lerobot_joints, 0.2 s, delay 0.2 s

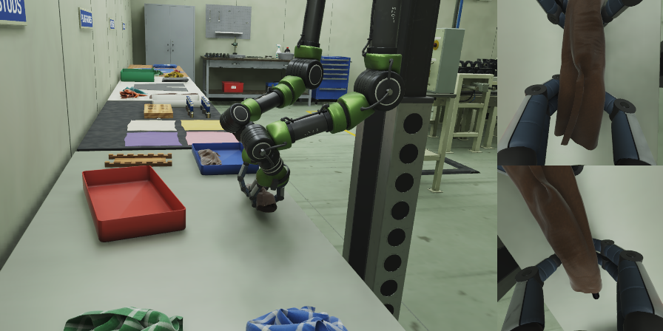R joints -32 0 75 33 -100 41, 326 14 852, 3 13 -99, 97 -25 0, 27, tips 0 -23 146, 12 20 147, -12 22 147. L joints -1 -9 82 20 -108 -14, 327 116 852, 10 -47 -88, -99 6 -14, 7, tips 0 12 146, 12 -12 148, -12 -10 146. Torso joints 830. Base. Camera 637 1257 1316, -22 -93 -29, -98 21 4
{"right_j1.pos": -31.5, "right_j2.pos": -0.1, "right_j3.pos": 75.4, "right_j4.pos": 32.8, "right_j5.pos": -99.6, "right_j6.pos": 41.4, "right_grip.pos": 21, "right_thumb_x.pos": 0.0, "right_thumb_y.pos": -23.4, "right_thumb_z.pos": 145.8, "right_index_x.pos": 11.5, "right_index_y.pos": 19.6, "right_index_z.pos": 147.1, "right_middle_x.pos": -11.5, "right_middle_y.pos": 22.0, "right_middle_z.pos": 147.2, "left_j1.pos": -0.8, "left_j2.pos": -8.9, "left_j3.pos": 81.6, "left_j4.pos": 20.3, "left_j5.pos": -107.7, "left_j6.pos": -14.3, "left_grip.pos": 5, "left_thumb_x.pos": 0.0, "left_thumb_y.pos": 12.4, "left_thumb_z.pos": 146.0, "left_index_x.pos": 11.5, "left_index_y.pos": -12.4, "left_index_z.pos": 147.7, "left_middle_x.pos": -11.5, "left_middle_y.pos": -10.1, "left_middle_z.pos": 146.4, "t1.pos": 830.3, "forward.pos": 0.0, "left.pos": 0.0, "turn_left.pos": 0.0}

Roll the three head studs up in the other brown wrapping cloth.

{"right_j1.pos": -33.2, "right_j2.pos": 0.5, "right_j3.pos": 73.4, "right_j4.pos": 30.5, "right_j5.pos": -97.6, "right_j6.pos": 41.4, "right_grip.pos": 11, "right_thumb_x.pos": 0.0, "right_thumb_y.pos": -15.5, "right_thumb_z.pos": 143.0, "right_index_x.pos": 11.5, "right_index_y.pos": 12.3, "right_index_z.pos": 145.0, "right_middle_x.pos": -11.5, "right_middle_y.pos": 14.8, "right_middle_z.pos": 145.0, "left_j1.pos": -0.8, "left_j2.pos": -8.5, "left_j3.pos": 80.2, "left_j4.pos": 20.1, "left_j5.pos": -106.8, "left_j6.pos": -14.8, "left_grip.pos": 2, "left_thumb_x.pos": 0.0, "left_thumb_y.pos": 10.1, "left_thumb_z.pos": 144.8, "left_index_x.pos": 11.5, "left_index_y.pos": -8.6, "left_index_z.pos": 146.1, "left_middle_x.pos": -11.5, "left_middle_y.pos": -10.2, "left_middle_z.pos": 146.4, "t1.pos": 830.4, "forward.pos": 0.1, "left.pos": -0.1, "turn_left.pos": 0.0}
